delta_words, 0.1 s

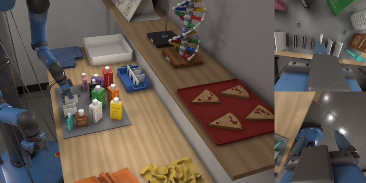R -412 981 815, 0 100 0, -44 0 -90, 94. L -369 1036 1334, 27 96 10, 32 0 -95, 2. Base. Camera 1133, 2 59 81, 100 -4 0

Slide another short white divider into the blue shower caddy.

R right 0 L right 39 up 13 away 21 tipaway 0 close 2 B500500500
